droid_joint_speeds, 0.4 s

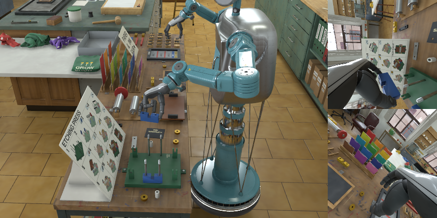R joints -19 61 45 136 67 -87 22, 351 -417 210, 0 0 -100, 100 0 0, 60, tips 15 10 124, 21 84 125, 4 85 125. L joints 41 89 -44 129 29 -70 26, 445 487 200, 15 68 -72, -98 21 0, 47, tips 16 -4 125, 15 -89 126, 6 -45 63. Torso joints 351. Base. Camera 353 1636 949, 3 -85 -53, -100 -3 0

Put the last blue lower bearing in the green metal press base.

[0.00, 0.00, 0.00, 0.00, 0.00, 0.00, 0.00, 0.38, 0.000, 0.000, 0.000, 0.000, 0.000, 0.000, 0.000, 0.000, 0.000, -0.16, -0.07, -0.13, -0.11, -0.27, -0.20, 0.40, 0.67, 0.000, 0.000, 0.000, 0.000, 0.000, 0.000, 0.000, 0.000, 0.000, 0.000, 0.000, 0.000, 0.000]
